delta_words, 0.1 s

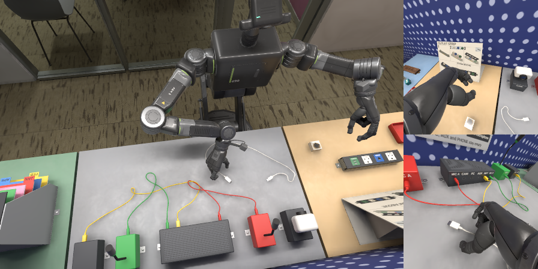R 109 1001 298, 25 94 -23, -65 -1 -76, 40, tips 16 5 123, 16 77 108, 6 44 75, -10 40 66, -21 39 60. L 563 715 373, -29 90 -32, -74 0 67, 23, tips 17 -47 122, 21 -85 126, 3 -85 125, -9 -33 67, -19 -34 60. Base. Camera 1851, 2 90 44, 100 -2 0

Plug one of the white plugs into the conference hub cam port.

R right 0 tipaway 0 close 15t500511484i501489500m500500500r500500500l500499500 L right 0 tipaway 0 close 1t500500500i500500501m500499500r500501500l500500500 B500500500
